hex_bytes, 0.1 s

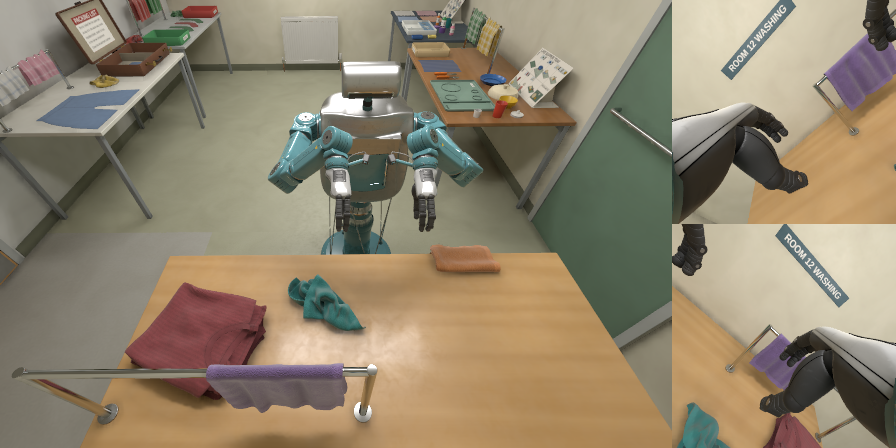R 15 591 584, 0 93 -38, 1 -38 -93, 63, tips 15 8 125, 22 86 126, 4 86 125. L 225 591 584, 1 93 -37, -1 37 93, 63, tips 15 -8 124, 21 -86 125, 4 -86 125. Base. Camera 1793, 0 72 70, 100 1 0

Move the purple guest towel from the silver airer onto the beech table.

80080080080080080056580080080080080080080080080080080080080080080055F8008008008008008008008008008536FA800
